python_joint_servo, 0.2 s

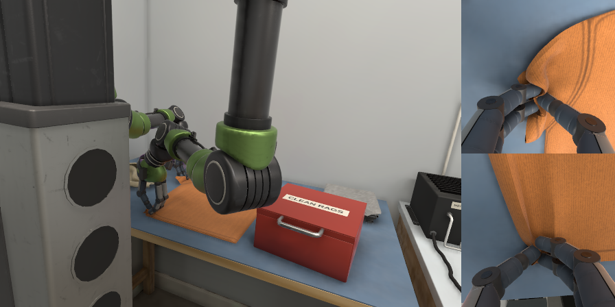R joints -52 -6 102 25 -64 138, 292 122 18, 0 0 -100, -1 -100 0, 0, tips 0 -6 145, 12 5 146, -12 6 146. L joints 4 20 70 40 -93 86, 584 186 19, 0 0 -100, -1 -100 0, 0, tips 0 7 146, 12 -5 147, -12 -5 147. Torso joints 678. Base. Camera -326 -361 397, 90 36 -25, 39 -92 7
right.servo_j([-0.914, -0.104, 1.782, 0.442, -1.124, 2.417])
right.gripper.move(0.000)
right.move_thumb(0.000, -0.006, 0.145)
right.move_index(0.012, 0.005, 0.146)
right.move_middle(-0.012, 0.006, 0.146)
left.servo_j([0.069, 0.347, 1.228, 0.692, -1.626, 1.508])
left.gripper.move(0.000)
left.move_thumb(0.000, 0.007, 0.146)
left.move_index(0.012, -0.005, 0.147)
left.move_middle(-0.012, -0.005, 0.147)
torso.move(0.678)
base.move(0.000, 0.000, 0.000)

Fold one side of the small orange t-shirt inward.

right.servo_j([-0.913, -0.108, 1.801, 0.439, -1.139, 2.424])
right.move_thumb(0.000, 0.019, 0.130)
right.move_index(0.012, -0.015, 0.136)
right.move_middle(-0.012, -0.014, 0.136)
left.servo_j([0.057, 0.337, 1.287, 0.695, -1.657, 1.550])
left.move_thumb(0.000, -0.019, 0.130)
left.move_index(0.012, 0.016, 0.136)
left.move_middle(-0.012, 0.015, 0.136)
